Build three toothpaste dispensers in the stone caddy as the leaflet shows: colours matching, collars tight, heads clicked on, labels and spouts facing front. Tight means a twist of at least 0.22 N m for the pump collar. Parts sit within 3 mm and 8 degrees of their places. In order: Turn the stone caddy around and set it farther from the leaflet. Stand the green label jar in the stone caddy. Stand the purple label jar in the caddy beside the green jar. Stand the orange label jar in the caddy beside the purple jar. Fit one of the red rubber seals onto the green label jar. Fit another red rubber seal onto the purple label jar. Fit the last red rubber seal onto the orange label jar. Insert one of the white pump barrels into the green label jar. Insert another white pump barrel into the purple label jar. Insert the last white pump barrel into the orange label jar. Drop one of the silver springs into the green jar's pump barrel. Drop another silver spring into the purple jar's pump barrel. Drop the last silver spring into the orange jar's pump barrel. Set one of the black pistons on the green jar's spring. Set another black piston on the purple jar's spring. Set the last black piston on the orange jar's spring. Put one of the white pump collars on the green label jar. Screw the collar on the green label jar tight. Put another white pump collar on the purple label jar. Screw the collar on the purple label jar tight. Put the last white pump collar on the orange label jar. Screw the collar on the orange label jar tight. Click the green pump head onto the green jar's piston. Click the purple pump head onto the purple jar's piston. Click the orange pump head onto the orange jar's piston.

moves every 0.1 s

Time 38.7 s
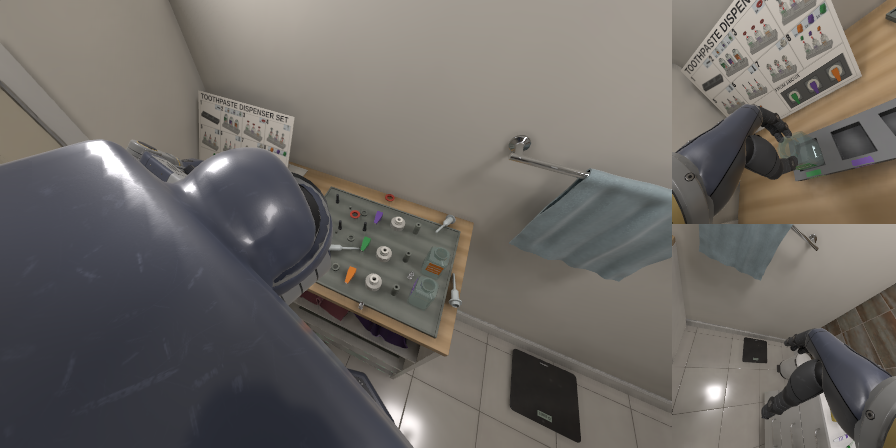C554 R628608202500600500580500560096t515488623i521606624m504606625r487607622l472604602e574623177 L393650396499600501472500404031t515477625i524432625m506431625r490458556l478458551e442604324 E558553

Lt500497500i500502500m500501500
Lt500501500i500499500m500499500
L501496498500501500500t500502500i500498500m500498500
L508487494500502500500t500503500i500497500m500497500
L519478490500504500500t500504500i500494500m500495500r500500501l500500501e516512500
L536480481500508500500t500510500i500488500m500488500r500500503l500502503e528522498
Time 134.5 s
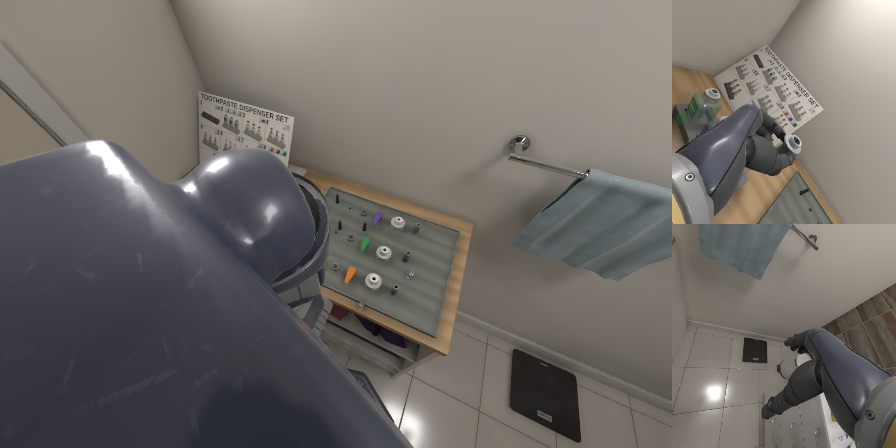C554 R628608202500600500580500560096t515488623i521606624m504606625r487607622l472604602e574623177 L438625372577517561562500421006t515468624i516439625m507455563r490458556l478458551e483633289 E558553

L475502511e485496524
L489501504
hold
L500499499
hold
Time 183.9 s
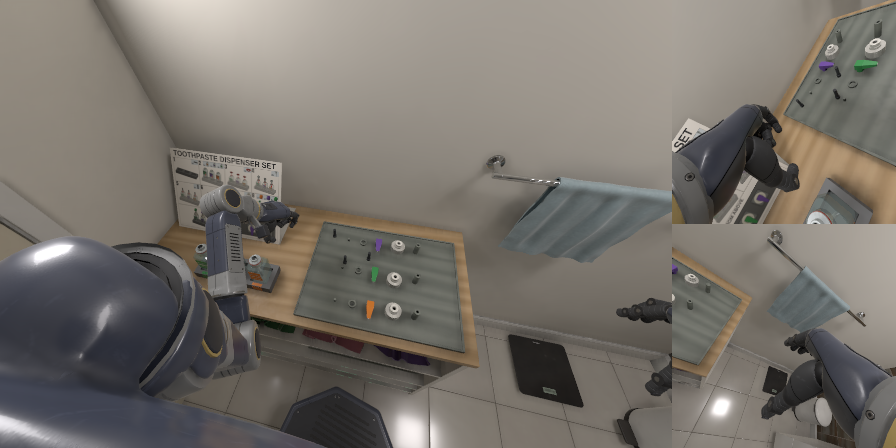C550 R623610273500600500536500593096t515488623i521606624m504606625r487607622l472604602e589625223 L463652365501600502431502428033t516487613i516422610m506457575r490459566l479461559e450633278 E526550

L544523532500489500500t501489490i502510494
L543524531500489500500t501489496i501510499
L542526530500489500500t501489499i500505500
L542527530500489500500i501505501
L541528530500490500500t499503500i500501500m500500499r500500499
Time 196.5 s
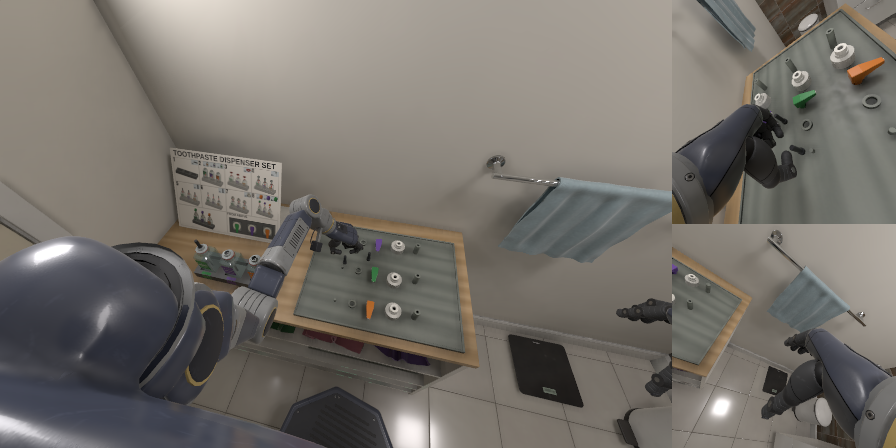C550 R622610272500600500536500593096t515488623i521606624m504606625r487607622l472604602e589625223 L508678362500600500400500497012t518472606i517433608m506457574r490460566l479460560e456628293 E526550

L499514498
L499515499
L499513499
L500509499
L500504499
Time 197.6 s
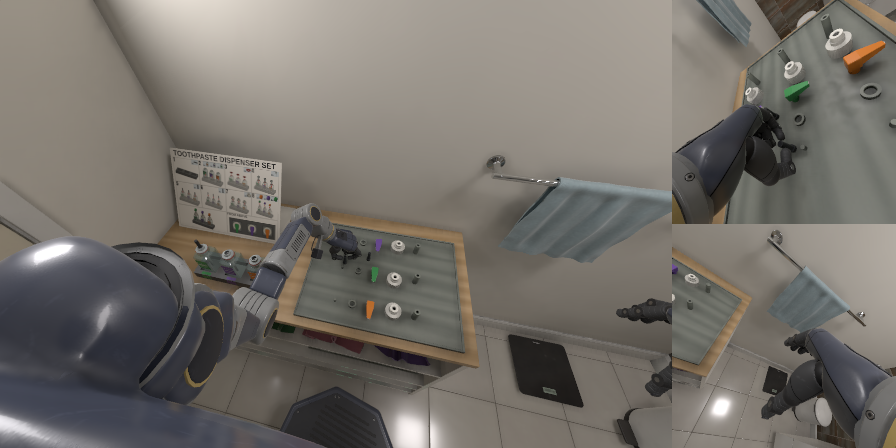C550 R622610272500600500536500593096t515488623i521606624m504606625r487607622l472604602e589625222 L508685362500600500400500497005t518468606i518439608m506457574r490460566l479460560e456628292 E526550

Lt500499500i500505500
Lt500498500i500505500
Lt500497500i501505500
Lt500498500i500501500
Lt500499499i500502499m500500499r500500499l500500499
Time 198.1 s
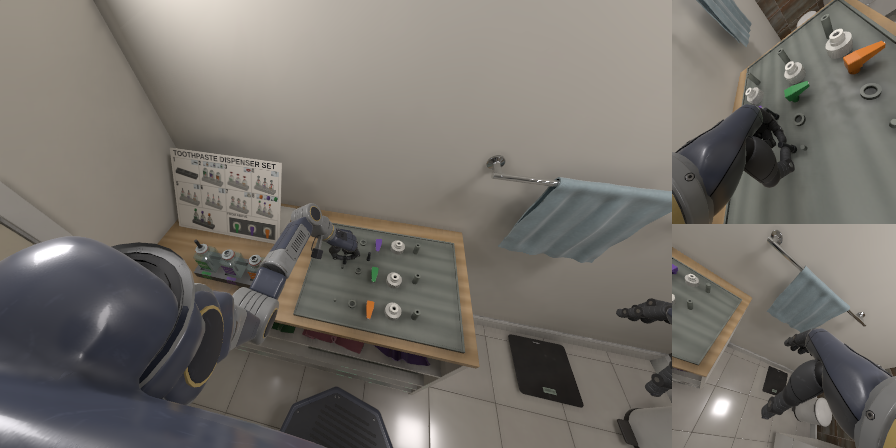C550 R622610272500600500536500593096t515488623i521606624m504606625r487607622l472604602e589625223 L508685362500600500400500497000t517466607i519444609m506457574r490460566l479460560e456628292 E526550

Li500502498m500500497r500500497l500500497
Lt501498498i501504498
Lm500500497r500500497l500500497
Lt500498499m500500497
L495492499500499500500
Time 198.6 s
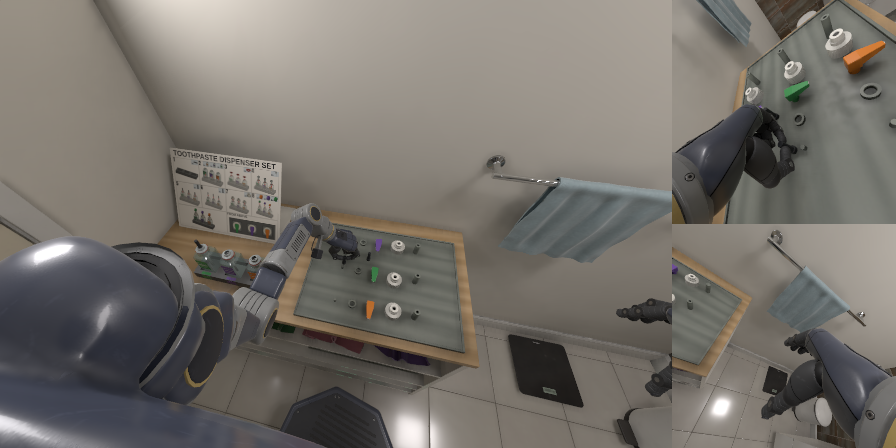C550 R622610272500600500536500593096t515488623i521606624m504606625r487607622l472604602e589625222 L508685362500600500400500497000t518466606i519445608m506457570r491460562l479460556e456628292 E526550

L487480499500496500500r499499499
L474472499500490500500
L458470497500485500500
L447471497500481499500
L443474497500477499500
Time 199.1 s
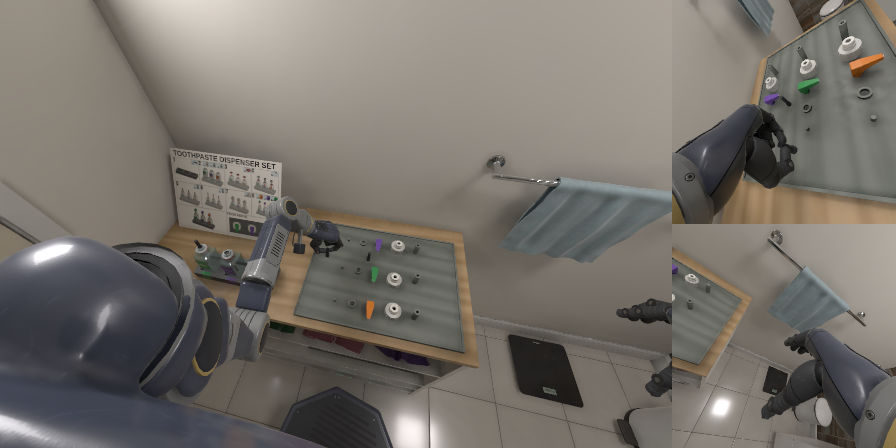C550 R622610272500600500536500593096t515488623i521606624m504606625r487607622l472604602e589625223 L491672361501600501403501475000t518466606i519445608m506457568r490459561l479460556e453632283 E526550

L442476497500475499500
L442477497500474499500
L441479497500474500500
L441480497500474500500
L441481497500475499500
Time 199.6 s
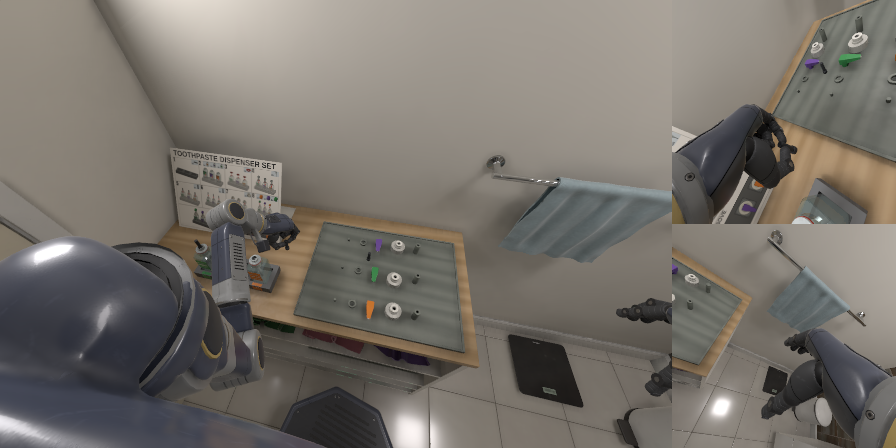C550 R623610273500600500536500593096t515488623i521606624m504606625r487607622l472604602e589625223 L459659360502600503427503432000t518466606i519445608m506457568r490459561l479460556e453634273 E526550

L440481497501476500500
L440482497501478500500
L441485497500480500500
L448490498500485500500
L459496498501492500500
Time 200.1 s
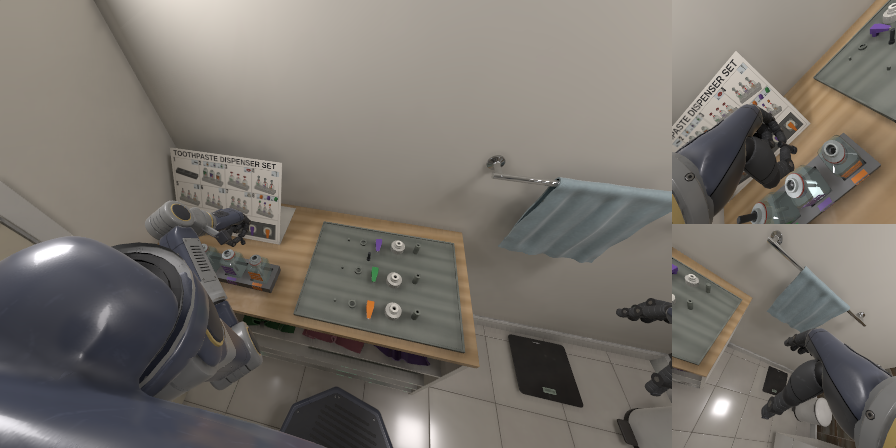C550 R623610273500600500536500593096t515488623i521606624m504606625r487607622l472604602e589625223 L427651359502600505459505409000t518466606i519445608m506457568r490459561l479460556e449633276 E526550

L473500498
L489500499500499501500
L498499499
hold
hold
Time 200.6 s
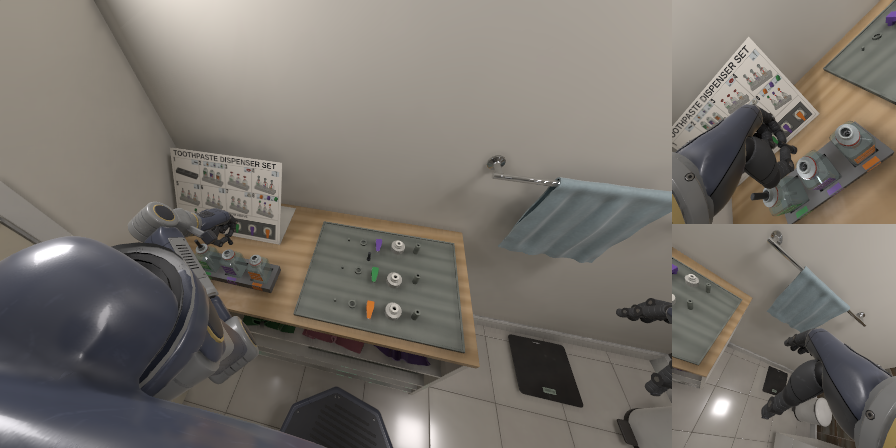C550 R623610273500600500536500593096t515488623i521606624m504606625r487607622l472604602e589625223 L420651359501600505462505408000t518466606i519445608m506457568r490459561l479460556e447632278 E526550

hold
L500500499
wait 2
L495503487
L491506477501500499500
L493506483
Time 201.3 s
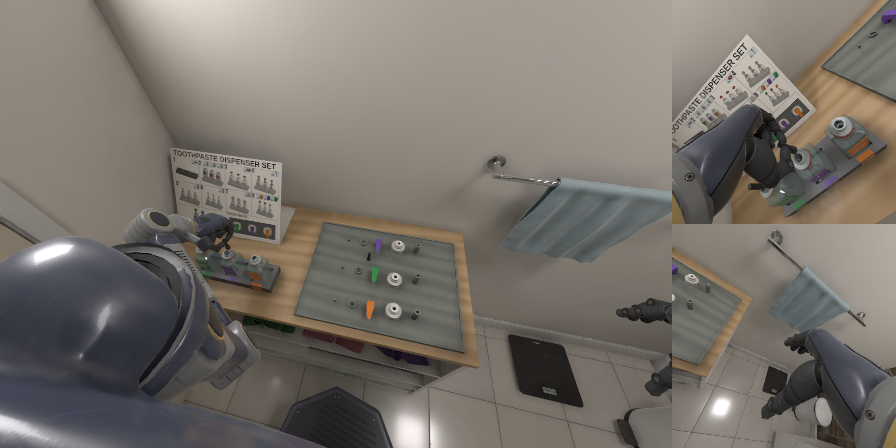C550 R623610273500600500536500593096t515488623i521606624m504606625r487607622l472604602e589625222 L418652354502600505462506408000t518466606i519445608m506457568r490459561l479460556e449633275 E526550

L497504494
L500505499
L500505500
L500503500
hold
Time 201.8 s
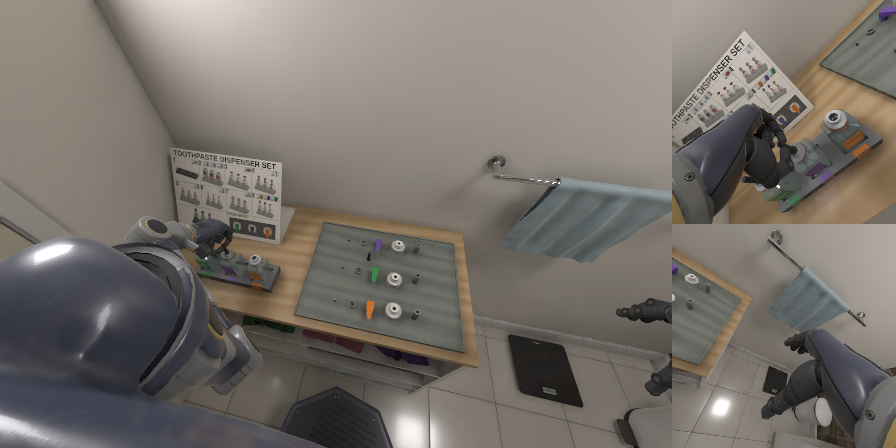C550 R623610273500600500536500593096t515488623i521606624m504606625r487607622l472604602e589625223 L418655353502600506462506408000t518465606i519445608m506457568r490459561l479460556e450634274 E526550

hold
hold
L500502499
L500504499
L500504499
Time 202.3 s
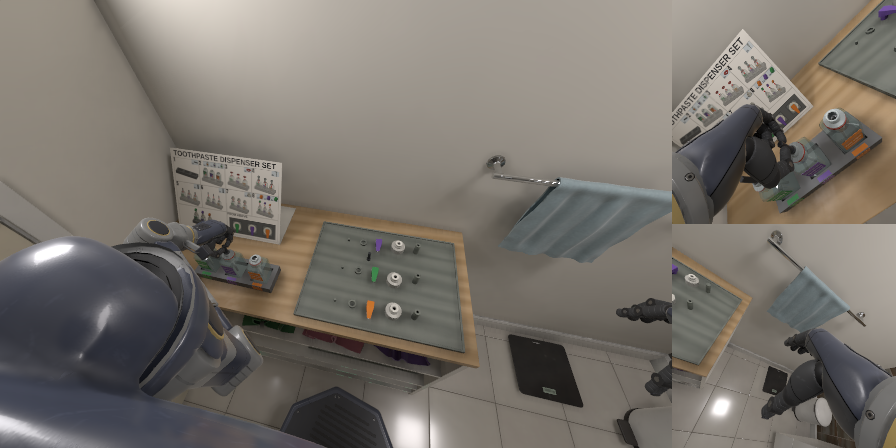C550 R623610273500600500536500593096t515488623i521606624m504606625r487607622l472604602e589625223 L418656353502600506462506408000t518465606i519445608m506457568r490459561l479460556e450634274 E526550

L499502499
L499501499
hold
hold
hold
Lt500499500i500502499
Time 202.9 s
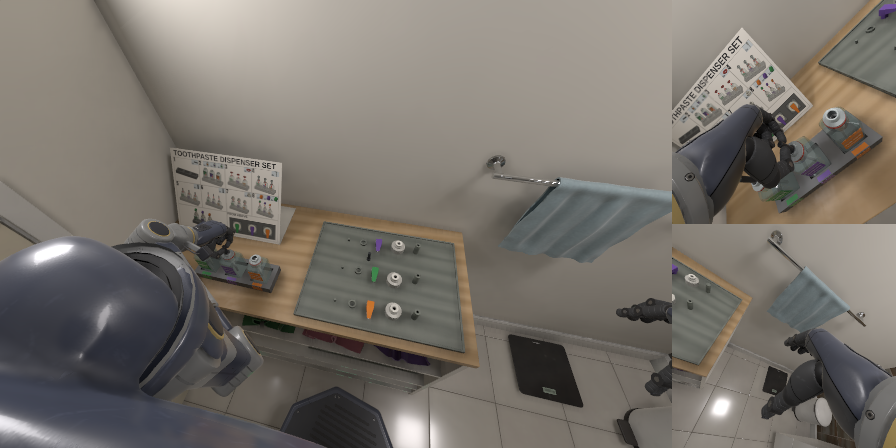C550 R623610273500600500536500593096t515488623i521606624m504606625r487607622l472604602e589625223 L418657353502600506462506408000t518465606i519445608m506457568r490459561l479460556e450634273 E526550

Lt501500500i500501500
L500499499t500502500i500498500
Lt500503500i500497500
Lt500504500i500496500
L501497499t499507501i499491500m500500502r500500501l500500501
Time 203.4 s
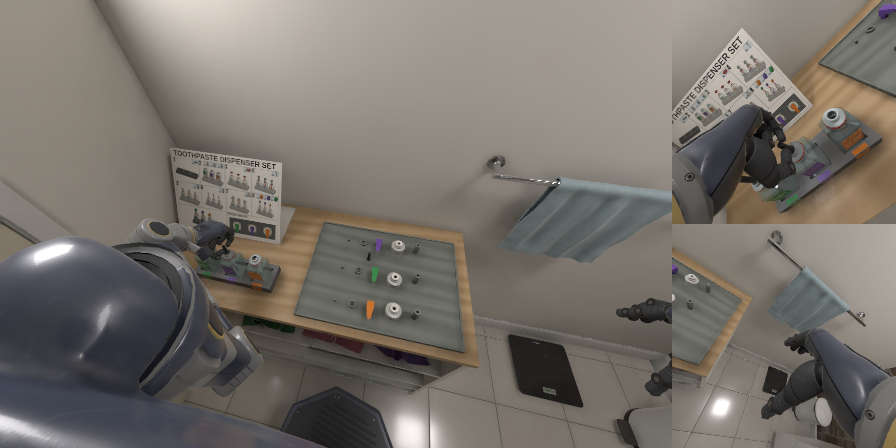C550 R623610273500600500536500593096t515488623i521606624m504606625r487607622l472604602e589625223 L418656353502600506462506408006t518470606i519441608m506457569r490459561l479460556e450634273 E526550

L510489500500502500500t500503500m500500503r500500502l500500502
L522483502500507500500t500501500m500500504
L541489504499513500500m500500503r500500502l500500502
L558499506499517500500m500500502r500500502
L565506506499520500500r500500502
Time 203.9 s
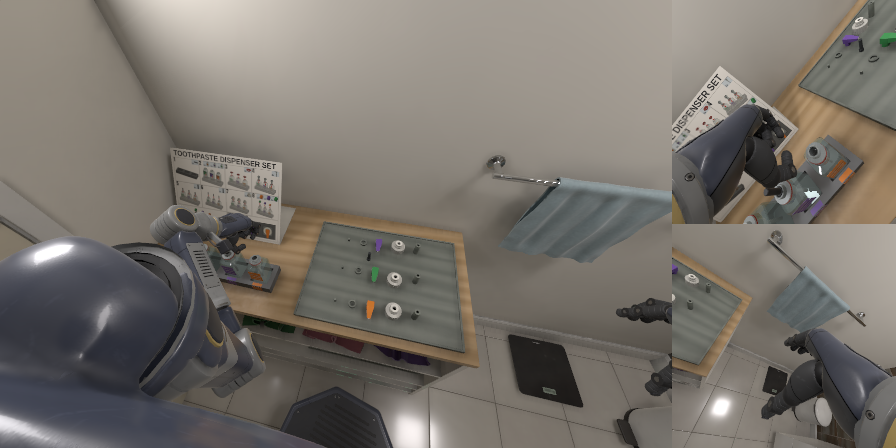C550 R623610273500600500536500593096t515488623i521606624m504606625r487607622l472604602e589625223 L439653355503600504443505418012t518472606i518434608m506457573r490460565l478460558e452634273 E526550

L565509506499523500500m500500501l501500501
L564511506500525500500
L563512507500526500500e496498509
L563512507500526500500
L563513507500526501500
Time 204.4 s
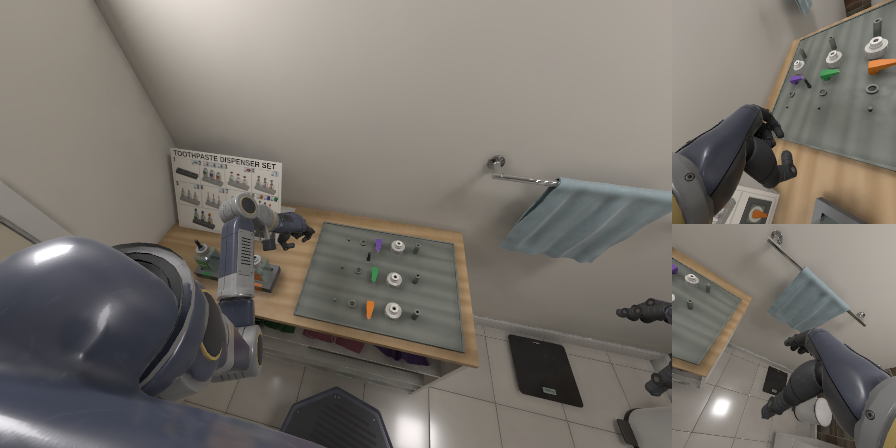C550 R623610273500600500536500593096t515488623i521606624m504606625r487607622l472604602e589625223 L475659359502600501411503455012t518472606i518434608m506457574r490459566l479460559e452633276 E526550

L564514506500527501500
L563515507500526500500
L563516507500524500500
L563517507500522500500
L562518506501520500500
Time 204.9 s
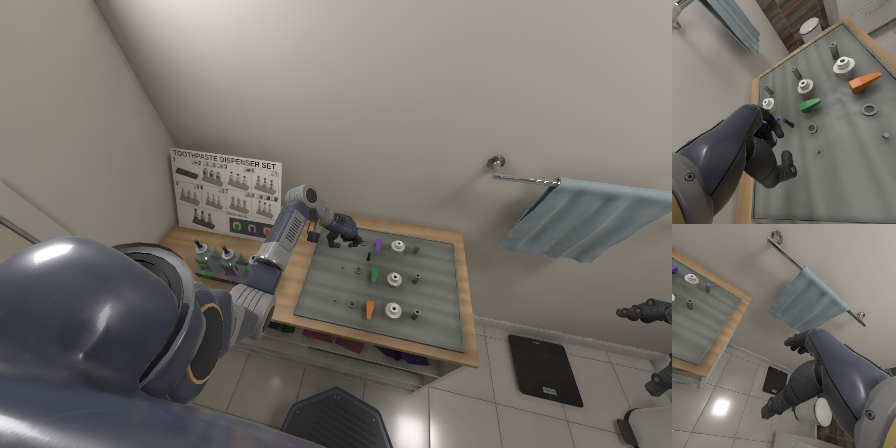C550 R622610272500600500536500593096t515488623i521606624m504606625r487607622l472604602e589625222 L510669362500600499400500500012t518472606i518434608m506457574r490459566l479460559e455628294 E526550

L559518506501517500500
L547518505501511500500
L533516504501505499500
L517509502
hold
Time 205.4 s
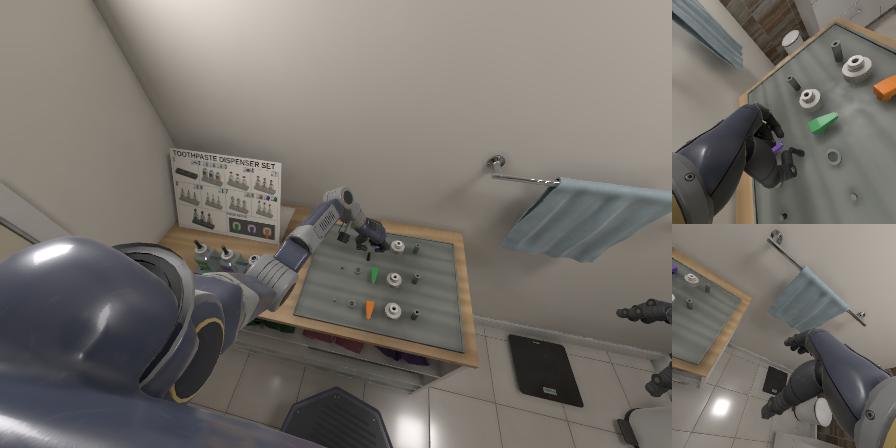C550 R622610272500600500536500593096t515488623i521606624m504606625r487607622l472604602e589625222 L529677364500600500401500515012t518472606i518434608m506457574r490459566l479460559e465620306 E526550

L499499500
hold
L499500500
L498505501
L497510502500499500500
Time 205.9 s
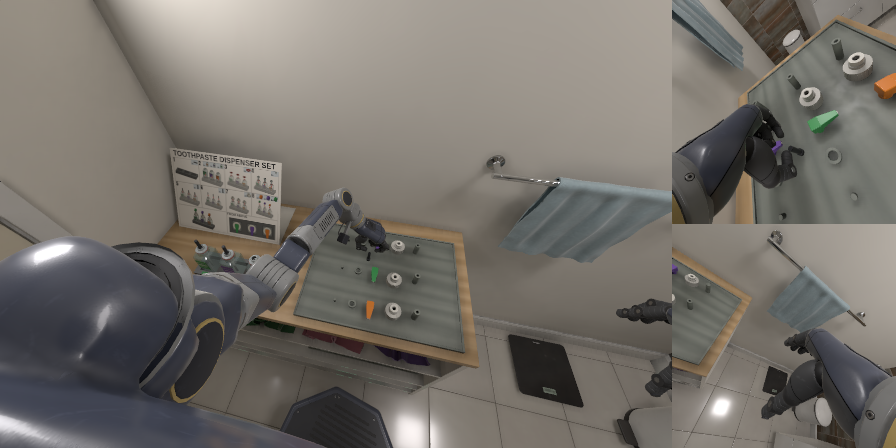C550 R622610272500600500536500593096t515488623i521606624m504606625r487607622l472604602e589625222 L529679365500600500401500514012t518472606i518434608m506457574r490459566l479460559e466620306 E526550

L497514502
L498515500
L499513499
L500509499
L500504499
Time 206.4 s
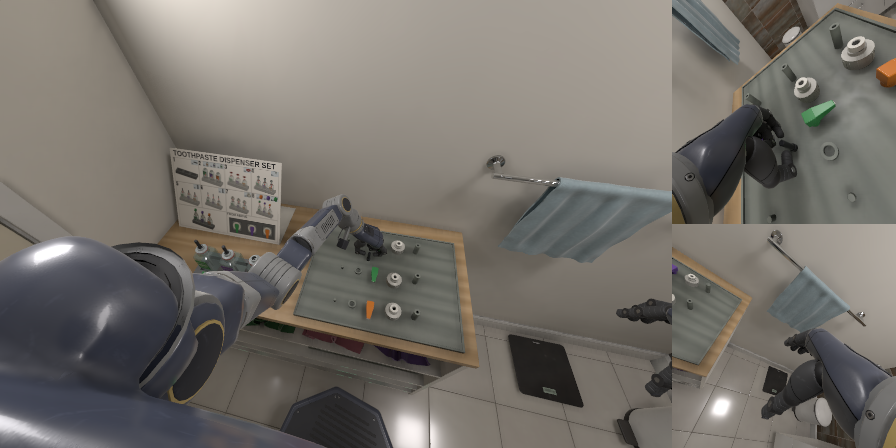C550 R622610272500600500536500593096t515488623i521606624m504606625r487607622l472604602e589625222 L529685365500600500401500514012t518472606i518434608m506457574r490459566l479460559e467619307 E526550

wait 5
L498499499
hold
hold
hold
Lt500495500i500506500
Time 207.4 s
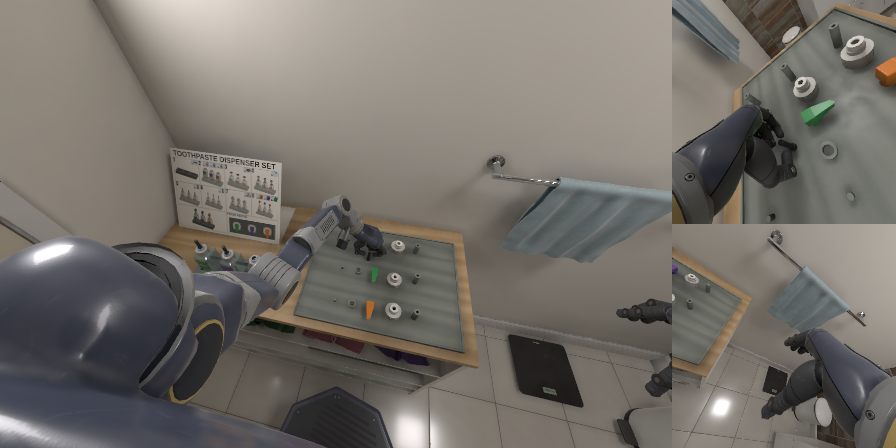C550 R622610272500600500536500593096t515488623i521606624m504606625r487607622l472604602e589625222 L529685365500600500401500514012t518472606i518434608m506457574r490459566l479460559e467619307 E526550

hold
Li501506500
Li501506500
Lt500499500i501506500
Lt500498500i501506500
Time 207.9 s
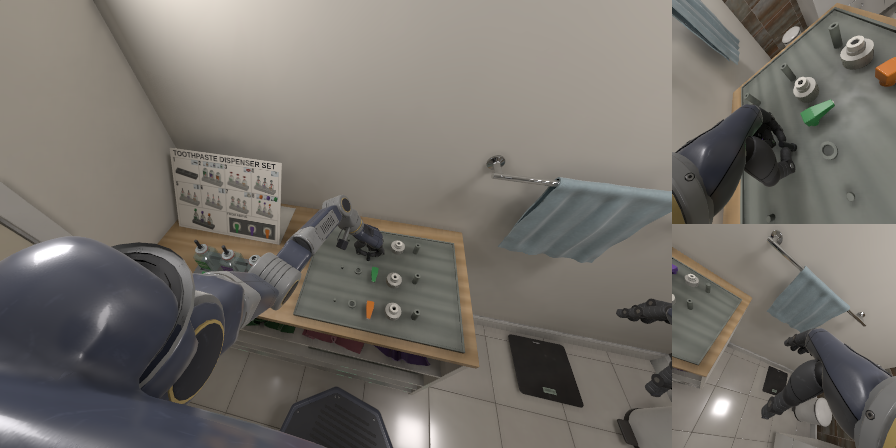C550 R622610272500600500536500593096t515488623i521606624m504606625r487607622l472604602e589625222 L529686365500600500401500514002t518467607i519443609m506457574r490459566l479460559e467619307 E526550

Lt500499500i500501499
Lt500499499i500502498m500500499r500500499l500500499
Lt500499498m500500497r500500497l500500498
Lt500497499i500504499l500500497
Lt500498499m500500497r500500497
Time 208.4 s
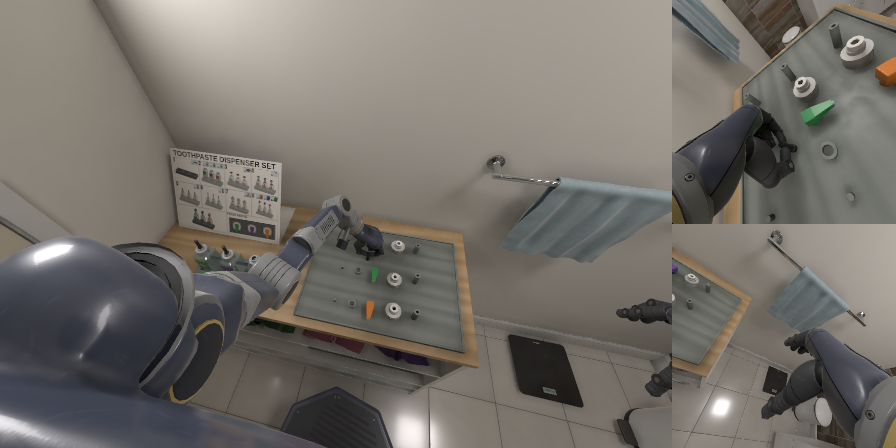C550 R622610272500600500536500593096t515488623i521606624m504606625r487607622l472604602e589625222 L529686365500600500401500514001t518466606i519445608m507457572r490460563l479460557e467619307 E526550

Lm500500497r500499498l500500498
Lr500499498
L495492499500499500500
L488480498500496500500
L475472495500491499500
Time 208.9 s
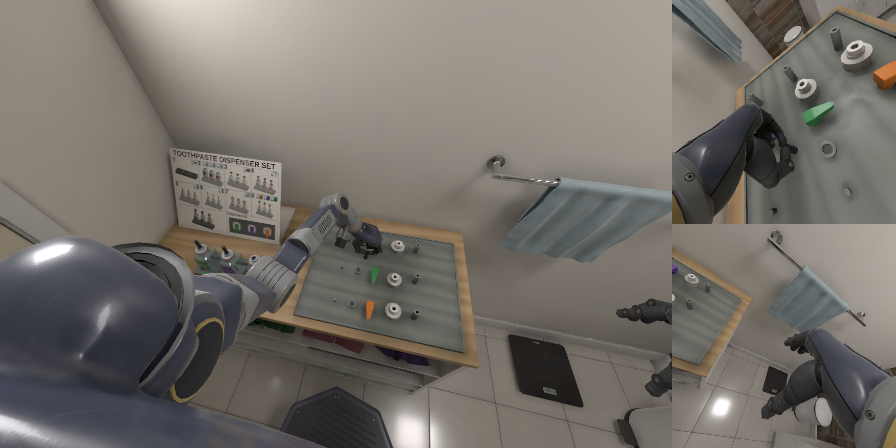C550 R622610272500600500536500593096t515488623i521606624m504606625r487607622l472604602e589625222 L526681365500600500401500511000t518466606i519445609m507457569r490459561l478460555e464621305 E526550

L459470492500486499500
L449472491500482499500
L445474491500479499500
L443476490499477499500
L443477490499476499500
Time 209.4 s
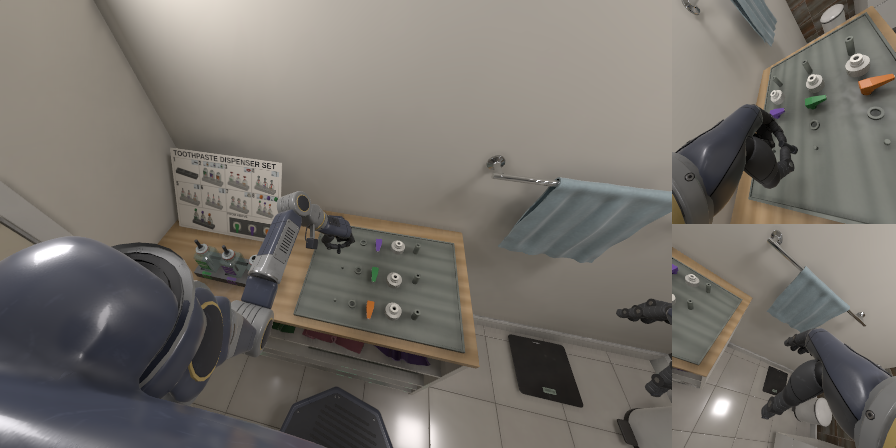C550 R622610272500600500536500593096t515488623i521606624m504606625r487607622l472604602e589625223 L500666361503600501403503476000t518466606i519445609m507457569r490459561l478460555e454631285 E526550

L442479490500476500500
L442480490500476500500
L442481490500476499500
L441482490500477499500
L441484490500480500500
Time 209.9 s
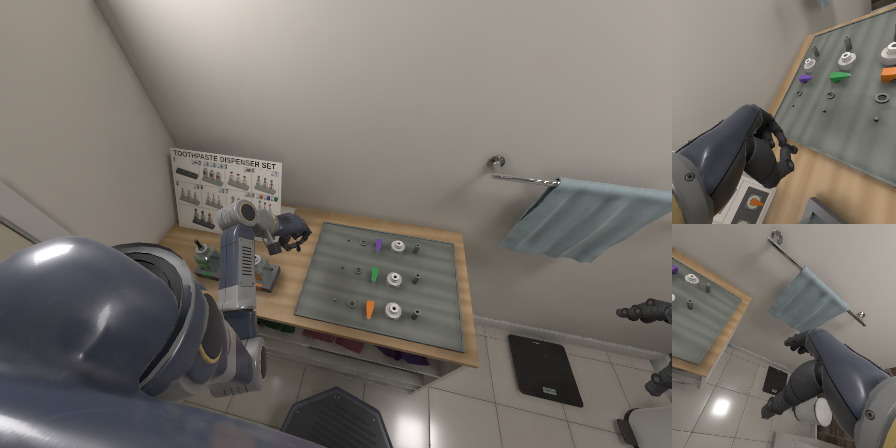C550 R623610273500600500536500593096t515488623i521606624m504606625r487607622l472604602e589625223 L468655356504600504424505436000t518466606i519445609m507457569r490459561l478460555e454634270 E526550

L442485491500482500500
L448490492500486500500
L459497493500493500500
L473500495500497500500
L488500498
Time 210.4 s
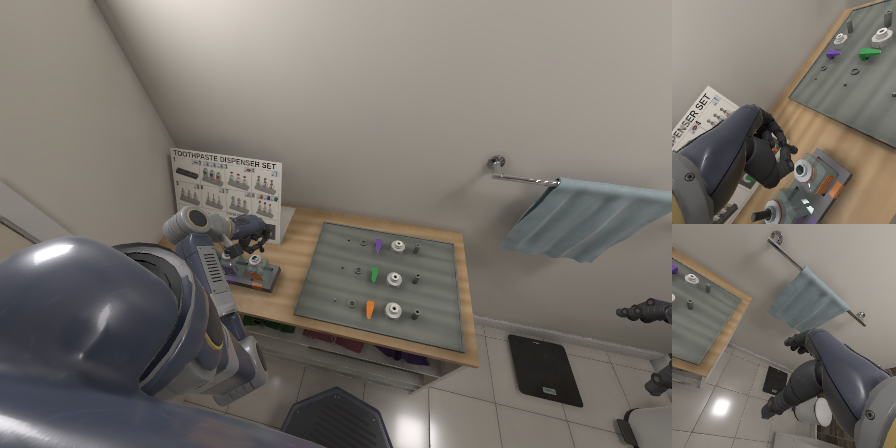C550 R623610273500600500536500593096t515488623i521606624m504606625r487607622l472604602e589625223 L444651352504600505439506421000t518466606i519445609m507457569r490459561l478460555e454634270 E526550

hold
Lt500499500i501504497
hold
hold
L491502491
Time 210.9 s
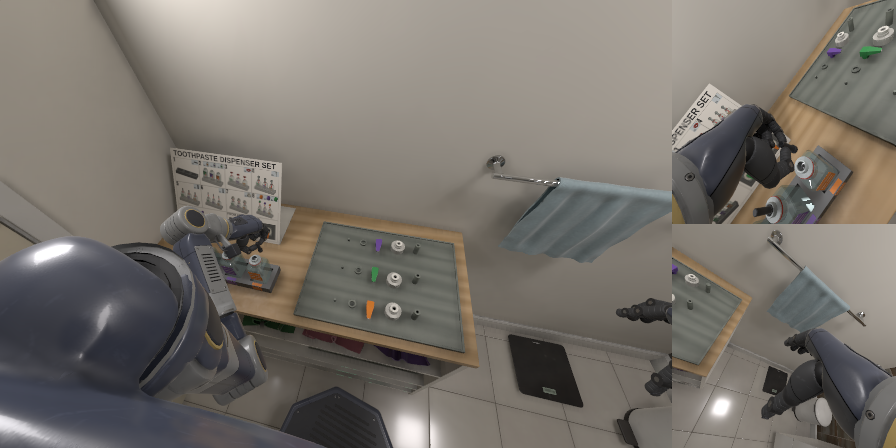C550 R623610273500600500536500593096t515488623i521606624m504606625r487607622l472604602e589625223 L444651352503600505439506421000t518466607i519445608m507457569r490459561l478460555e454634270 E526550

L484505484
L488505488
L495504496
L499505499
L500506500
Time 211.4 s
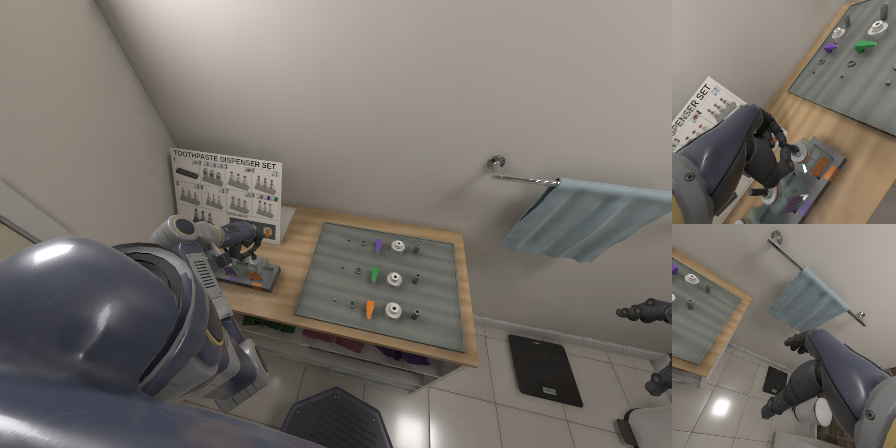C550 R623610273500600500536500593096t515488623i521606624m504606625r487607622l472604602e589625223 L439654348504600505439506421000t518466607i519445608m507457569r490459561l478460555e455635268 E526550

hold
hold
hold
L499502499
L499504499
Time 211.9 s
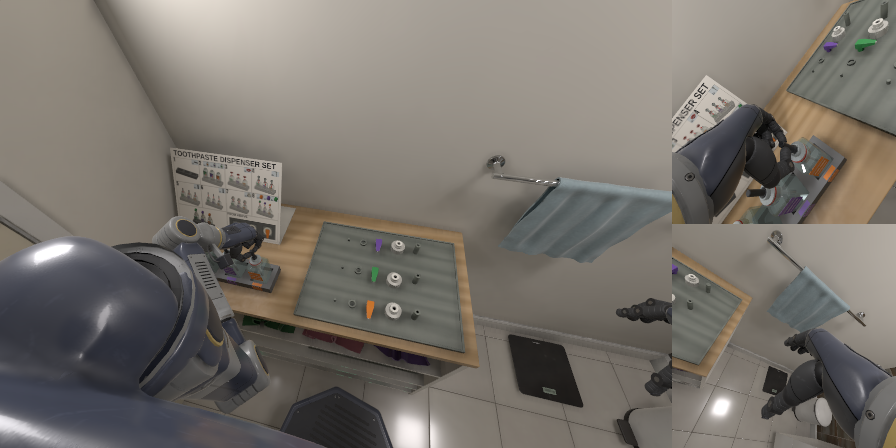C550 R623610273500600500536500593096t515488623i521606624m504606625r487607622l472604602e589625223 L439655348503600505439506421000t518466607i519445608m507457569r490459561l478460555e455635267 E526550

L500504499
L500502499
hold
L499500499
hold
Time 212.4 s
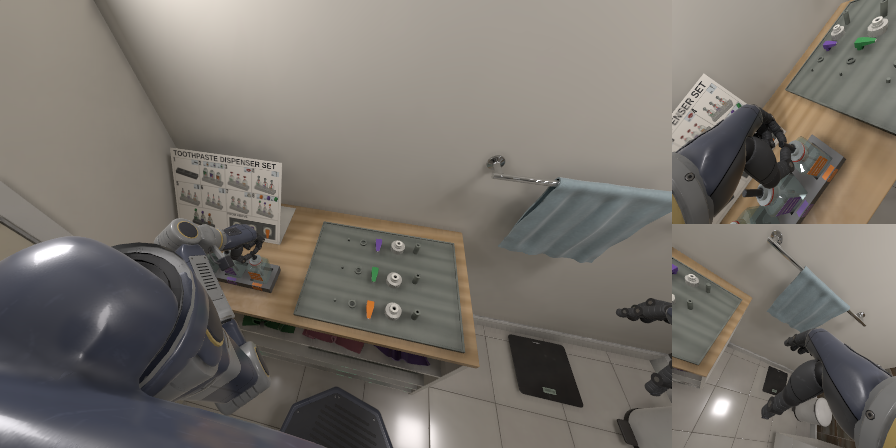C550 R623610273500600500536500593096t515488623i521606624m504606625r487607622l472604602e589625223 L439657348504600505439506421000t518466607i519445608m507457569r490459561l478460555e455635267 E526550

hold
hold
Li500502499
Lt500499500i500501500
Lt500501500i500499500
Lt500503500i500498499
